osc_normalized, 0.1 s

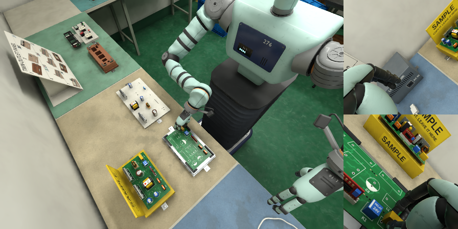R 442 -26 50, 6 -1 -100, 100 -5 6, 7, tips 13 30 104, 18 48 105, 3 49 105. L 442 347 345, 0 0 -100, -100 0 0, 81, tips 13 10 103, 18 -89 104, 3 -90 105. Base. Camera 645 225 767, -26 -41 -87, -78 62 -7

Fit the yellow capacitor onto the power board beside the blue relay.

[0.000, -0.005, 0.005, 0.000, 0.000, 0.000, 1.00, 0.000, 0.000, 0.000, 0.000, 0.000, 0.000, 0.000, 0.000, 0.000, 0.000, 0.000, 0.000, 0.000, 0.000, 0.000, -1.00, 0.000, 0.000, 0.000, 0.000, 0.000, 0.000, 0.000, 0.000, 0.000, 0.000, 0.000, 0.000]
